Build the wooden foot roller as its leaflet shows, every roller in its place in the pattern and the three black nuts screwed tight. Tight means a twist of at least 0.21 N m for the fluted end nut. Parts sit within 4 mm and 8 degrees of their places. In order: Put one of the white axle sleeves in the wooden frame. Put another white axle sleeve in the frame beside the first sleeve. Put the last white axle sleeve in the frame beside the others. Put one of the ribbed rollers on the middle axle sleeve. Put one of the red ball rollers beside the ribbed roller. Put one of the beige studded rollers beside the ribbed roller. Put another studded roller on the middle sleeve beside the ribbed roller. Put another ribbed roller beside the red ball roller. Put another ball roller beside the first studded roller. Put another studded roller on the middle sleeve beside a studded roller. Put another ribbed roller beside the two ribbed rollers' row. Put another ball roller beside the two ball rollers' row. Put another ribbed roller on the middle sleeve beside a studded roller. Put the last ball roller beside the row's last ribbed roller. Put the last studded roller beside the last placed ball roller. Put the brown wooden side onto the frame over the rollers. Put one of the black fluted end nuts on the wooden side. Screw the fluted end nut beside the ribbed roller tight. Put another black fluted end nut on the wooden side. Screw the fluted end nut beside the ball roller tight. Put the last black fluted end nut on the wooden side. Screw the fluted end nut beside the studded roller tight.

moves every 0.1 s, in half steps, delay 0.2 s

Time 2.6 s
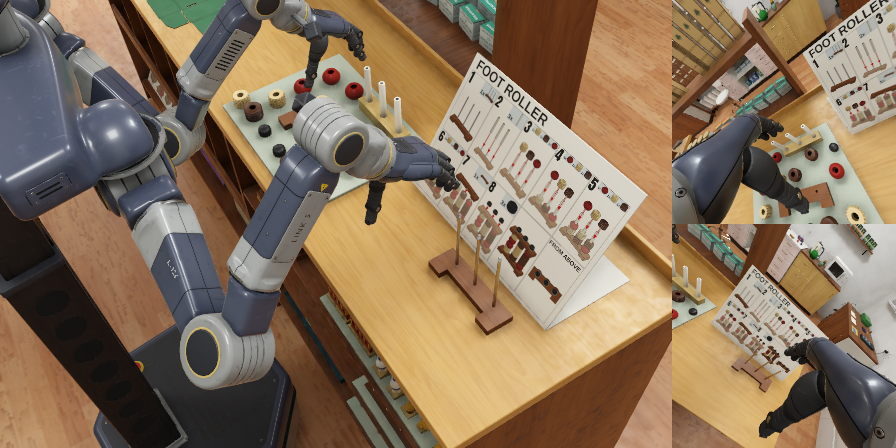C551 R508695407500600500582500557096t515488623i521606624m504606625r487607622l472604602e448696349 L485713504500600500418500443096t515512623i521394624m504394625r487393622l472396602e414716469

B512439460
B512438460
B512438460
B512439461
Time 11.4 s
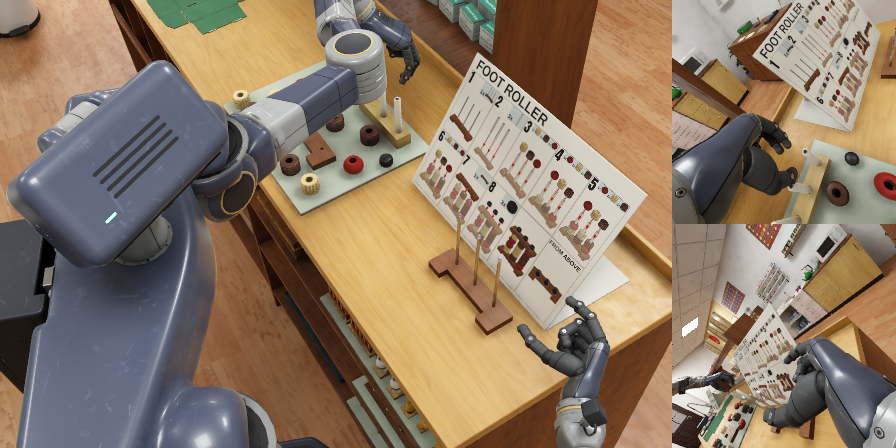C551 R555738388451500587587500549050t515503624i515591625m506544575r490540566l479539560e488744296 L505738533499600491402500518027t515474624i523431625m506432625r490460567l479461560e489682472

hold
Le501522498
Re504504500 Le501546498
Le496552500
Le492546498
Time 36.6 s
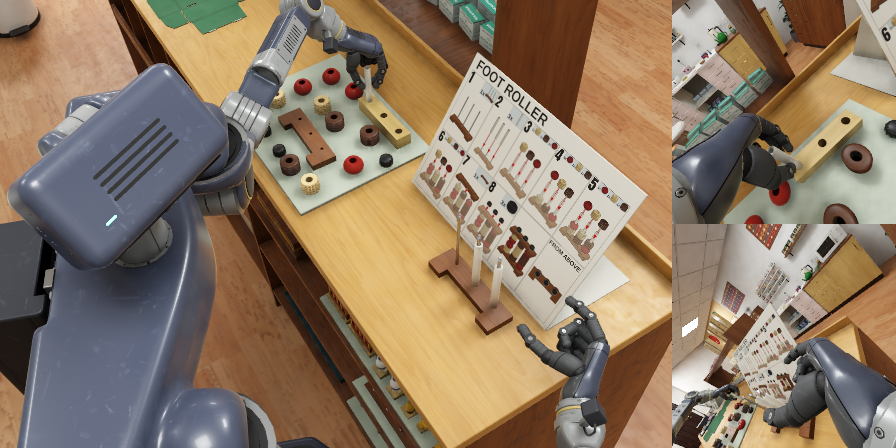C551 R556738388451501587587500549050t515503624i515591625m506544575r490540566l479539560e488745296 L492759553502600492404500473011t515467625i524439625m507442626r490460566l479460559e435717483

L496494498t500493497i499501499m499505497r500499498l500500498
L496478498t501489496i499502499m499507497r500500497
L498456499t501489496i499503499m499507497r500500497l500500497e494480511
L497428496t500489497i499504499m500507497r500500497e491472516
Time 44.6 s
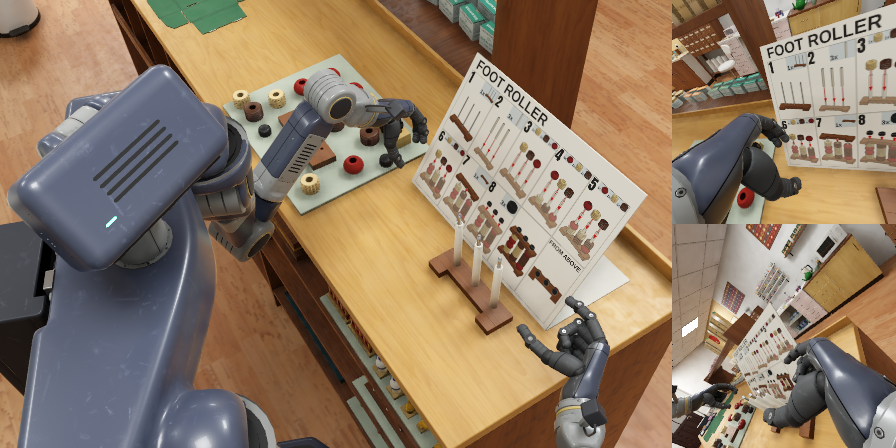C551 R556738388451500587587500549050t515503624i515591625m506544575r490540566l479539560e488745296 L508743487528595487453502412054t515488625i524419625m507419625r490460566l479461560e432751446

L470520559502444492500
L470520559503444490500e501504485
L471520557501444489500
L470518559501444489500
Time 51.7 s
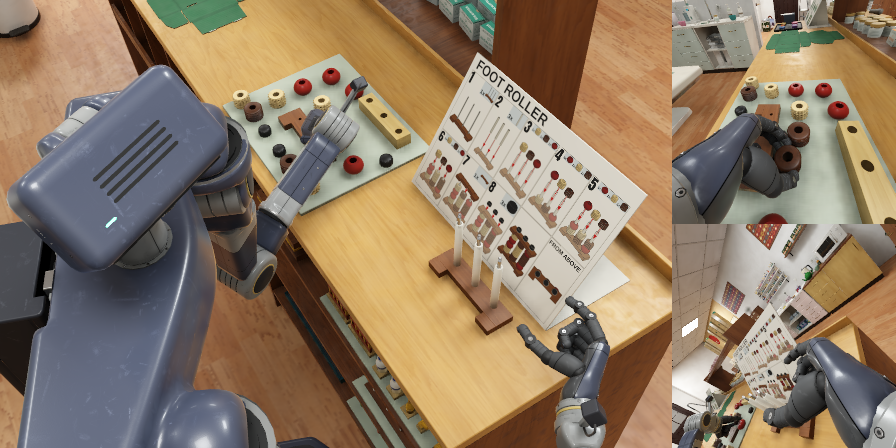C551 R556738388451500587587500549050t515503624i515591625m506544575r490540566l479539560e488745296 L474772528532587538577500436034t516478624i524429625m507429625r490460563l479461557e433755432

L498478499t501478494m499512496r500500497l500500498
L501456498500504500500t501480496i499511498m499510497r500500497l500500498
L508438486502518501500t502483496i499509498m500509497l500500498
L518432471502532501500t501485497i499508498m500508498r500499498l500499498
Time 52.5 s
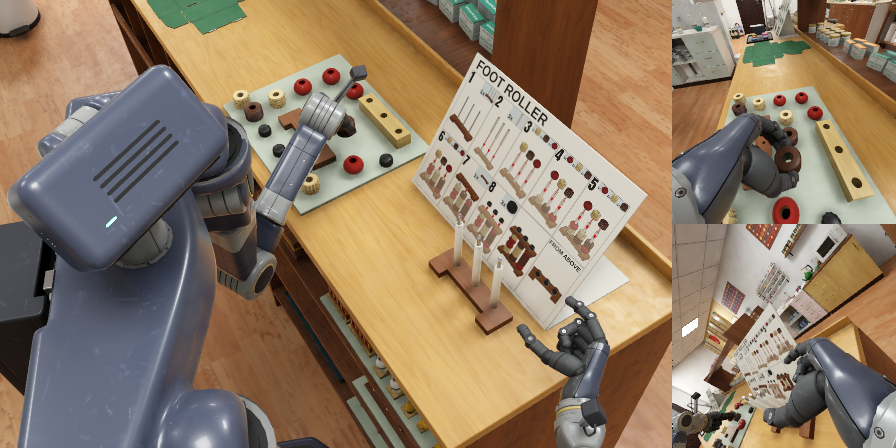C551 R555738388451500587587500549050t515503624i515591625m506544575r490540566l479539560e488745296 L480757519543586526552500414035t515479624i524429625m506429625r490459557l479460552e433756429

L538478448500560500500t502482496i499509498m500509497r500498499l500499499e507502479
L538478448500560500500
L539480446500560500500t502483497m500508498
L539480446500560500500
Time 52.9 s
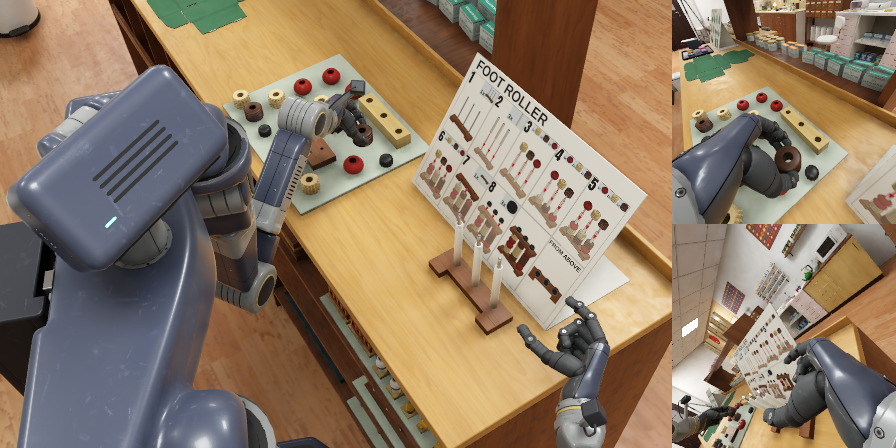C551 R556738388451500587587500549050t515503624i515591625m506544575r490540566l479539560e488745296 L490752506550587502503500400035t515479624i524429625m506429625r490457556l478458551e434756425

L540478447500560500500
L539478449500560500500
L539480449498560499500t501485497i499507499m500507498
L540480447498560499500t501486497
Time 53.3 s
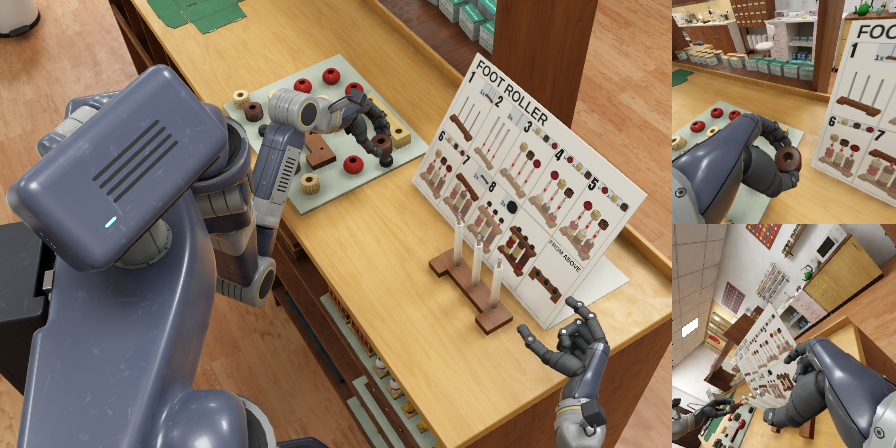C551 R556738388451500587587500549050t515503624i515591625m506544575r490540566l479539560e488745296 L498748495546587483464500407035t515479624i524429625m506429625r490457556l478458551e433755430

L541478445498560499500m500506498
L541478445500560500500t501487497
L543478446500560500500i499507498
L543480446498560499500t501488498e503472570
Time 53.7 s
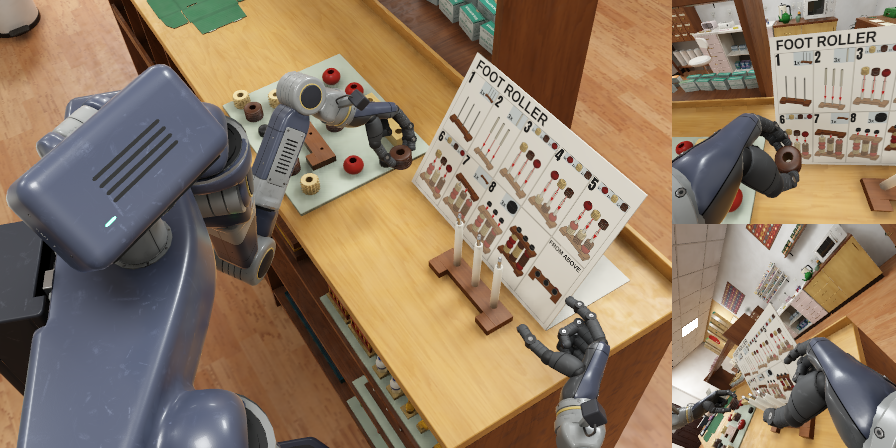C551 R556738388451500587587500549050t515503624i515591625m506544575r490540566l479539560e488745296 L508743481532587462423500436035t515479624i524429626m506429625r490457556l478458551e433752441

L544480444498560499500t501487497e505468571
L541478445500558500500t501484497i499507499m500507498
L542478443500560500500t501483497i499508499
L543478442498560499500t501482496m500508497
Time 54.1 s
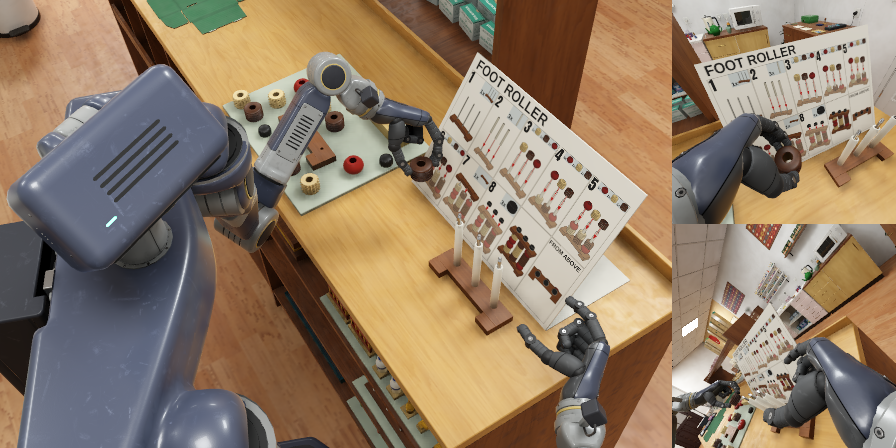C551 R555738388451501587587500549050t515503624i515591625m506544575r490540566l479539560e488745296 L518739469511587452403500476035t515479624i524429625m506429625r490457556l478458551e435746456

L544478440498558499500t501483497i498509498m500508498
L544478440501558498500t501485497i498508498m500507498
L543478442501558498500t501486497
L543478442500558500500t501487497i499507498m500506498
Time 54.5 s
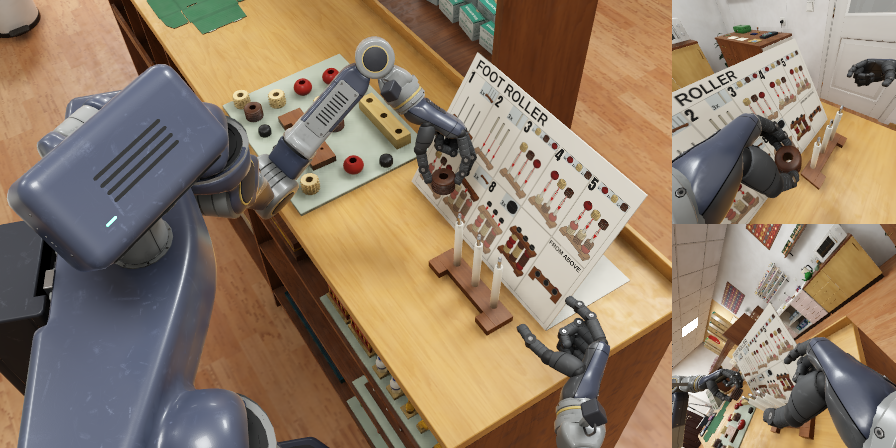C551 R556738388451500587587500549050t515503624i515591625m506544575r490540566l479539560e488745296 L527735456489587452402500522035t515479624i524429626m506429625r490457556l478458551e447737467

L544480440500558500500
L542480439500560500500e586442513
L542478436498560499500t501484497i499508499m500507498e586430510
L540480440498556499500t501482496i499509498m500508498e583428502
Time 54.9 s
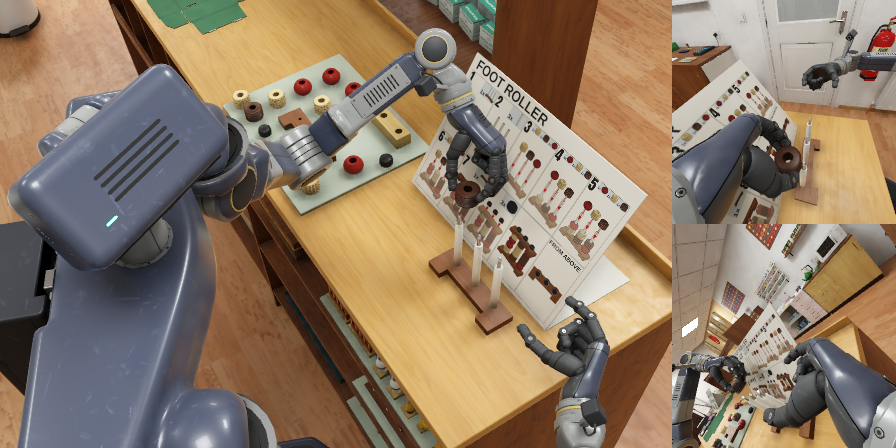C551 R556738388451500587587500549050t515503624i515591625m506544575r490540566l479539560e488745296 L535731446470587460419499558035t515479624i524429625m506429625r490457556l478458551e465725471

L529496454501542498500e565450490
L518510471501526498500
L506510485500512500500t502483496i499508498
hold
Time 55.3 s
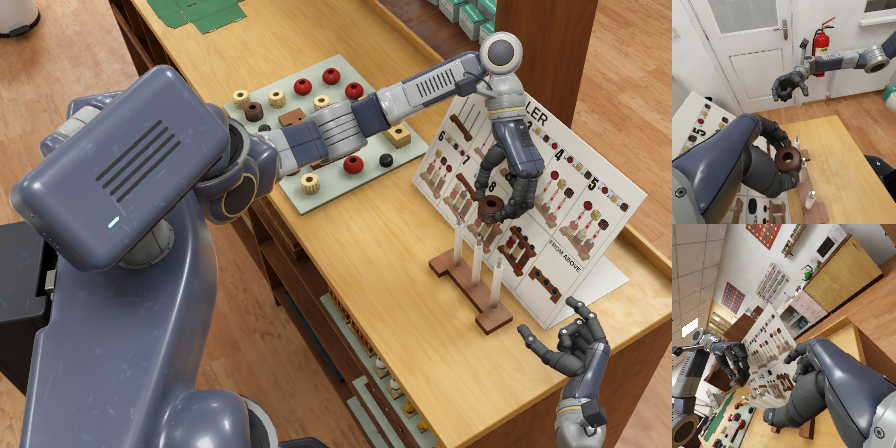C551 R556738388451500587587500549050t515503624i515591625m506544575r490540566l479539560e488745296 L542730436459587471442500581035t515479624i524429625m506429625r490457556l478458551e478715470

Lt502484497m500507498
hold
L496500498
L486500488e489502508
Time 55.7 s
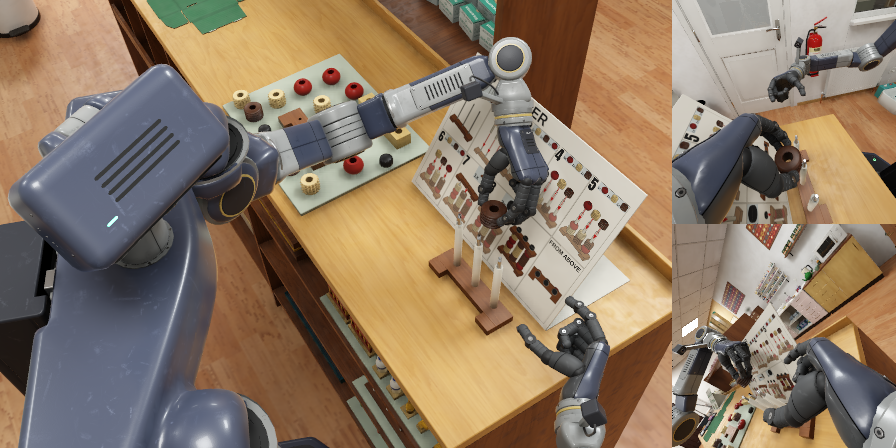C551 R555738388451500587587500549050t515503624i515591625m506544575r490540566l479539560e488745296 L542731436459587472443500582035t516479624i524429625m506429626r490457556l478458551e479715470

L475502479e479504514
L471514478e475516509
L472526480
L484538487
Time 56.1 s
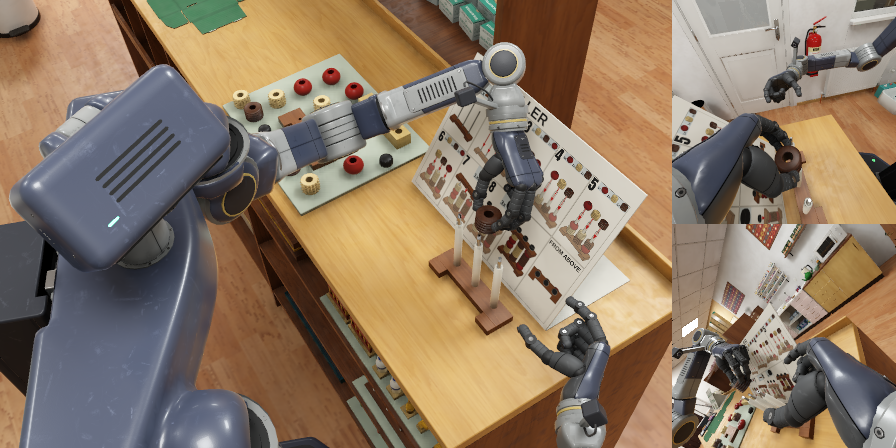C551 R556738388451500587587500549050t515503624i515591625m506544575r490540566l479539560e488745296 L538732432459587472443499582035t516479624i524429625m506429626r490457556l478458551e475716472

L496542495
L498542499
L498542499
L498548499
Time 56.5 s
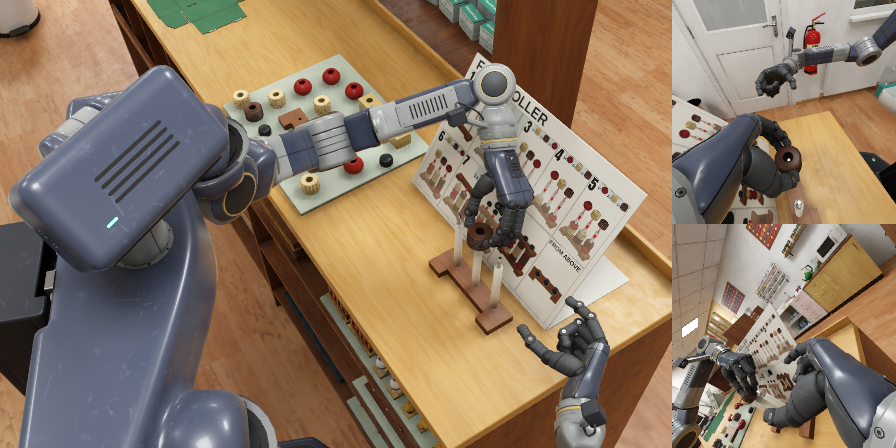C551 R556738388451500587587500549050t515503624i515591625m506544575r490540566l479539560e488745296 L536741431458586472443499582035t516479624i524429625m506429626r490457556l478458551e472722470

L496560498
L496568498e490518490
L498570499
L498568499
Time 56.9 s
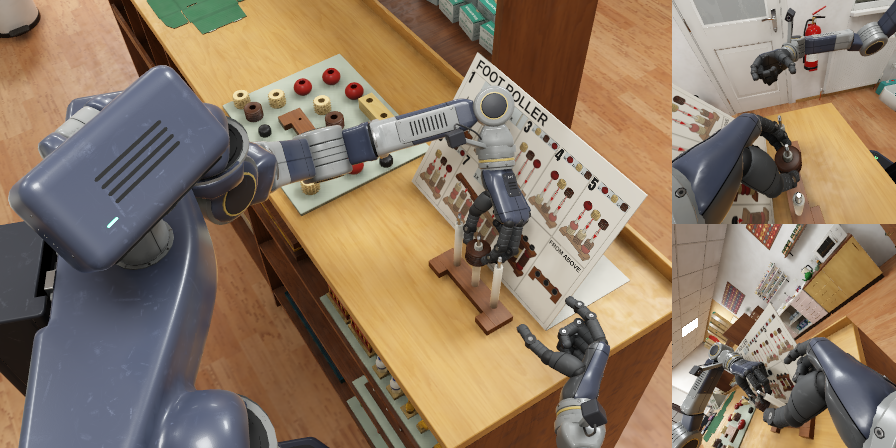C551 R556738388451501587587500549050t515503624i515591625m506544575r490540566l479539560e488745296 L536754431458586472443500582035t516479624i524429625m506429626r490457556l478458551e470726468

L499566497t500488498i499506499m500505498
L498554499t500496500i500502500m500502500
L498538499t500501500i500499500m500499500
L498518499t500502500i500498500m500498500
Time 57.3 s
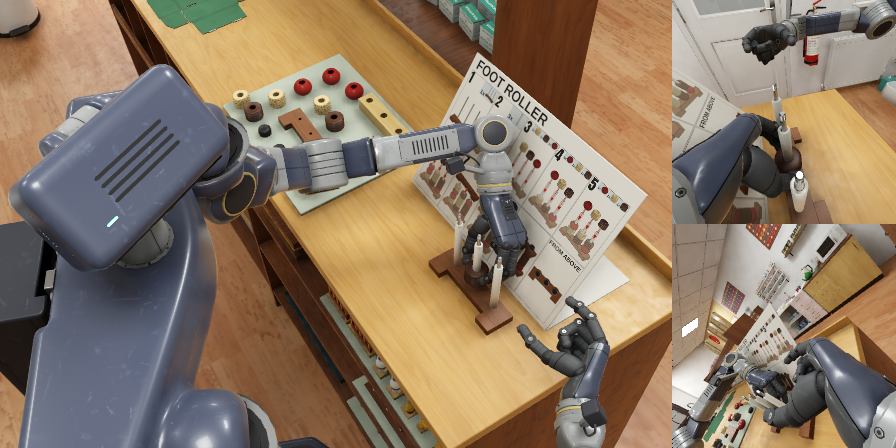C551 R556738388451500587587500549050t515503624i515591625m506544575r490540566l479539560e488745296 L536768431458586471443500582036t515480624i524429625m506429625r490457556l478458551e469730465

Lt500503500i500497500m500497500
hold
L498500499t500501500i500498500m500497500r500500501l500500501
Lr500500503l500501504
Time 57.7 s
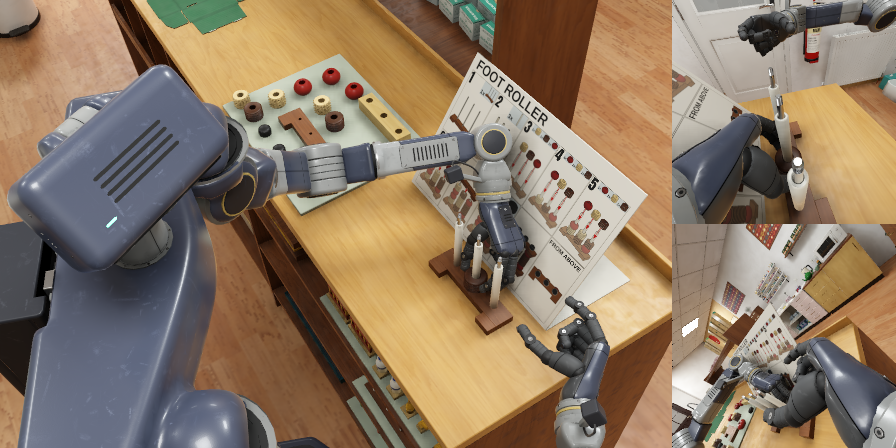C551 R556738388451500587587500549050t515503624i515591625m506544575r490540566l479539560e488745296 L536771431459587472443500582043t515483625i524425626m506425626r490457556l478458551e468731464

Lt500499500r500501504l500501503
L498496499r500500503l500500503
L498478499r500500502l500500501
L498454499r500500502l501502503
L497424501l501502503e507476520
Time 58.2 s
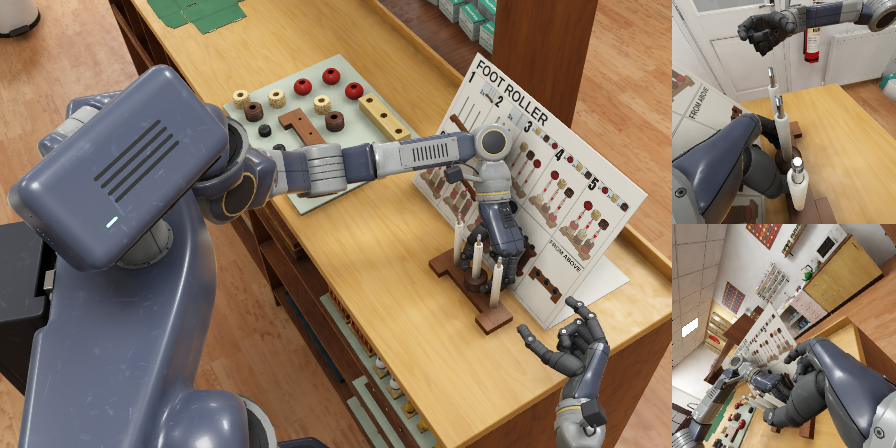C551 R556738388451500587587500549050t515503624i515591625m506544575r490540566l479539560e488745296 L536769431459587472443500582043t515482625i524425626m506424626r490458560l478459555e468731464

L497400501r499500502l501501503e512466525
L496382500r499500502e519460524
L496374500t500504500i500496500m500497500l500500502e523454521
L491374509t500506500i500494500m500495500r500500502e519450524
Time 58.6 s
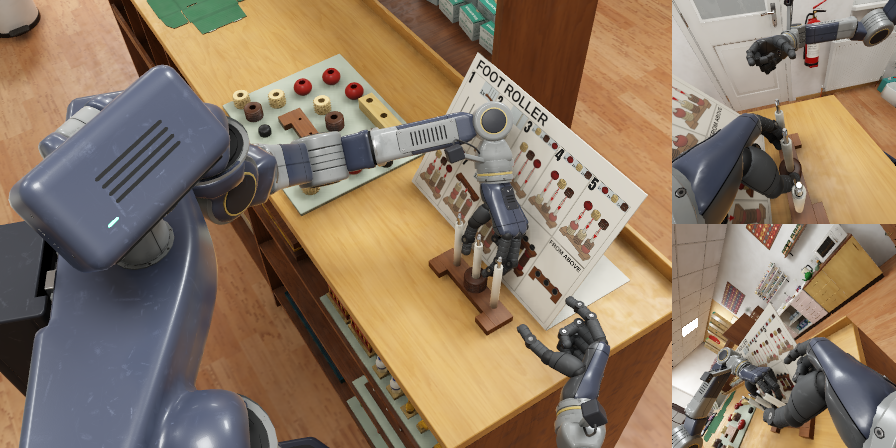C551 R556738388451500587587500549050t515503624i515591625m506544575r490540566l479539560e488745296 L536749431459587472443500582043t515482625i524425626m506424626r490458563l479461558e470724469

L480388523499496502500r500501501e502442538
L457442558499490502500r500501501e455456553
L436498588500484500500r500501501e415488547
L426530603498480499500e398504538
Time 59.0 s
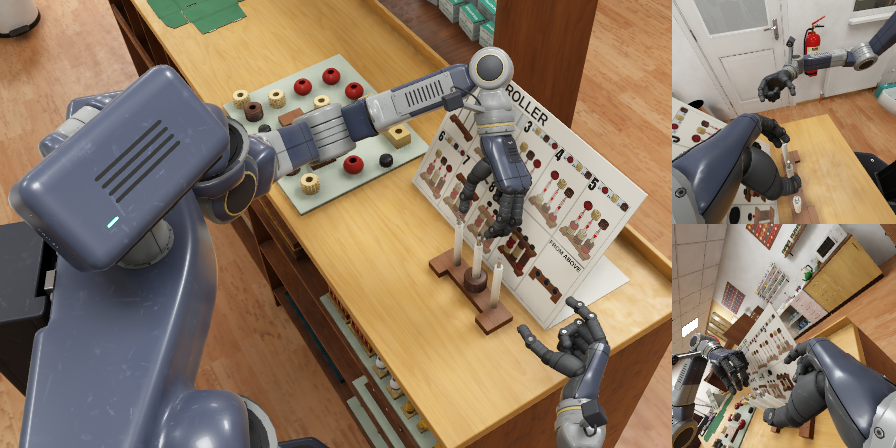C551 R556738388451500587587500549050t515503624i515591625m506544575r490540566l479539560e488745296 L532728437460587471440499580054t515488625i524419626m506419626r490459565l478461559e468714478

L426540603497480501500r500501501e402508526
L429542600499480502500e409506516
L430542599500480500500e415496513
L429542600502482501500e424496506
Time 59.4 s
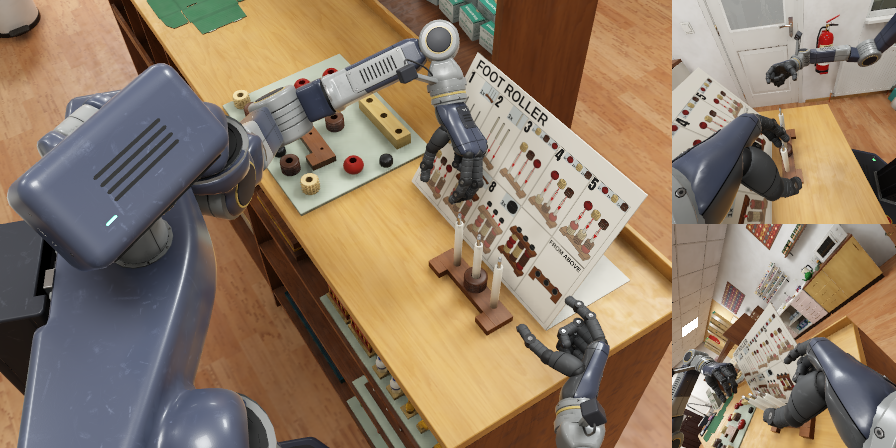C551 R555738388451501587587500549050t515503624i515591625m506544575r490540566l479539560e488745296 L518734457464586464430500571054t515488625i524419626m506419626r490460566l478461559e446715484

L428540599502482501500e438502501
L428540599500480500500e447504496
L428540599500480500500e456498497
L429542598502482501500e469492499
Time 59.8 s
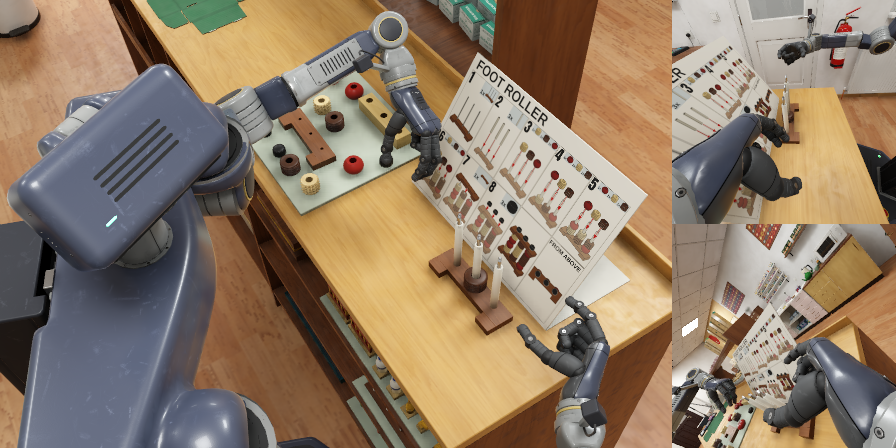C551 R555738388451500587587500549050t515503624i515591625m506544575r490540566l479539560e488745296 L501745482471586459419501558054t515488625i524419626m506419626r490460566l478461559e431716484

L431542597502482501500e480488503
L437542586502484501500
L446542573502486501500
L466538545503492499500
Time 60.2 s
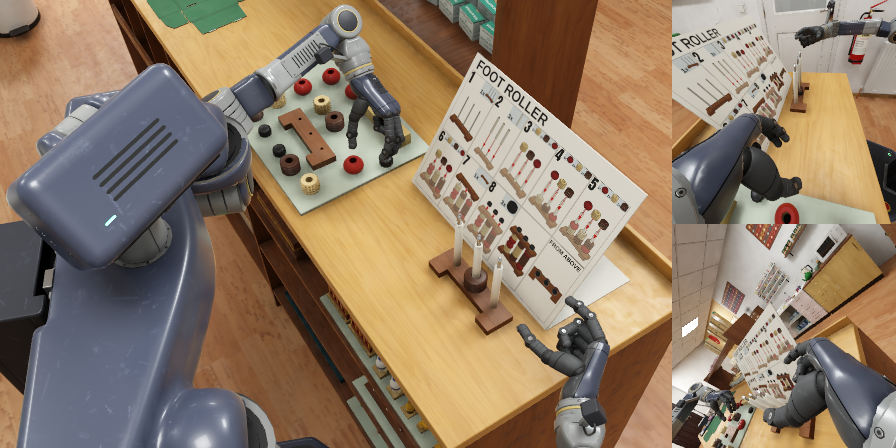C551 R555738388451500587587500549050t515503624i515591625m506544575r490540566l479539560e488745296 L488753501476586455412500547054t515488625i524419626m506419626r490460566l478461559e425714484

L486534517503496499500
L497520501
L499506497
hold
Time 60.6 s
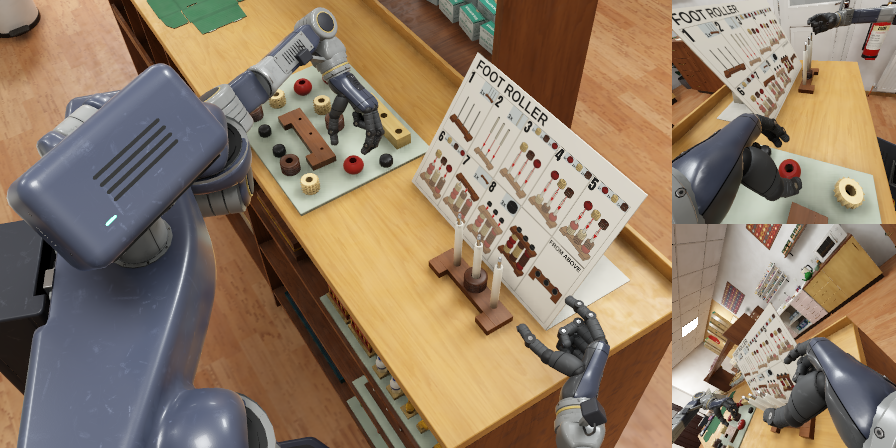C551 R556738388451501587587500549050t515503624i515591625m506544575r490540566l479539560e488745296 L482762509479586454409500542054t515488625i524419626m506419626r490460566l478461559e427714484

hold
L499514497
L502532496
L502540496
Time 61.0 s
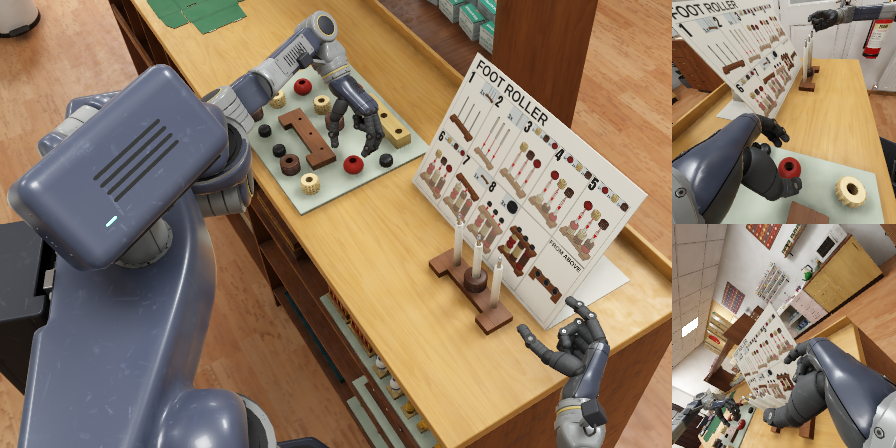C551 R555738388451501587587500549050t515503624i515591625m506544575r490540566l479539560e488745296 L482763509479587455409500542054t515488625i524419626m506419626r490460566l478461559e427715484

L499540497t500496500i500504500m500505500
L497534496t500488500i500512500m500512500
L497526496t500491499i499504500m500505499r500500499l501500499
L499514497t500499500i499502500m500503500r501500500l501500500
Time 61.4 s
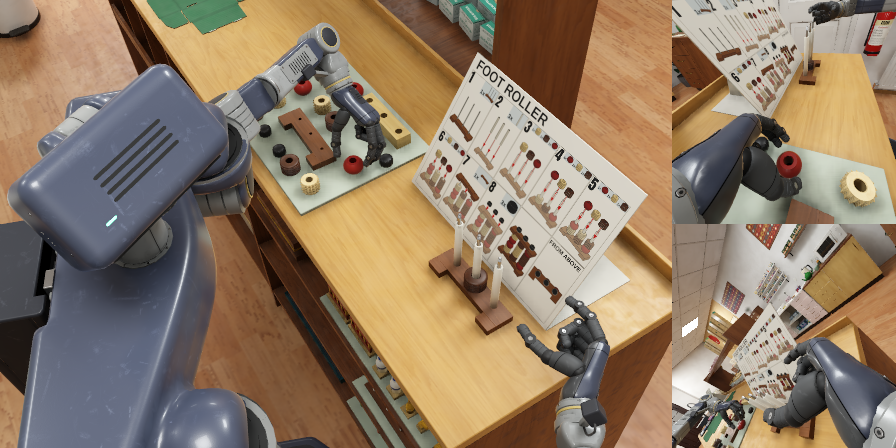C551 R556738388451501587587500549050t515503624i515591625m506544575r490540566l479539560e488745296 L482772509479586454409500542045t515484625i524424626m506424626r490460566l478461559e430717483

Lt500497499i499503499m500503499
Lt501482496i499512498m500511497r500500499l500500499
Lt502468491i499518496m499517495r500500497l500500497
L496498498t503463487i498519495m499519493
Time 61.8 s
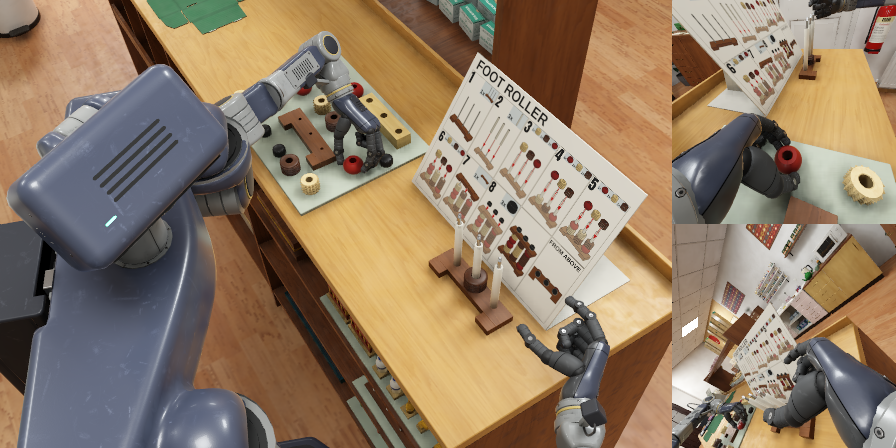C551 R555738388451501587587500549050t515503624i515591625m506544575r490540566l479539560e488745296 L482774509479587455409500542039t516481624i523427625m506427625r491460566l479461559e431718483

Lt503465488m499517494r500500497l501499497
L496494498t503468490i498516496m500516495r500500497
L498476499t502471491i498515496m500514495l501499498e493488505
L499454497t502475493i499513497m500513496r500500497l500500498e485482508
